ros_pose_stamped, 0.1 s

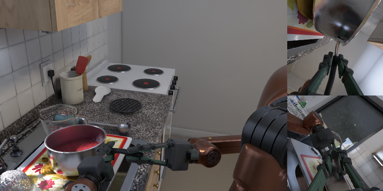R 381 363 1070, 25 95 18, 25 -24 94, 18. L 477 396 1041, 72 -68 -11, 24 11 96, 17. Camera -190 708 1558, 77 -50 -40, -53 -84 3
right_pose: {position: {x: 0.3806, y: 0.3632, z: 1.0700}, orientation: {x: -0.177, y: -0.615, z: -0.768, w: 0.020}}
right_gripper: {position: 0.0176}
left_pose: {position: {x: 0.4771, y: 0.3959, z: 1.0405}, orientation: {x: 0.642, y: 0.376, z: 0.188, w: 0.641}}
left_gripper: {position: 0.0173}

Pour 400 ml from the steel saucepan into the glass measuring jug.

right_pose: {position: {x: 0.3756, y: 0.3614, z: 1.0996}, orientation: {x: -0.172, y: -0.613, z: -0.771, w: 0.012}}
right_gripper: {position: 0.0000}
left_pose: {position: {x: 0.4757, y: 0.3976, z: 1.0920}, orientation: {x: 0.640, y: 0.364, z: 0.203, w: 0.646}}
left_gripper: {position: 0.0004}
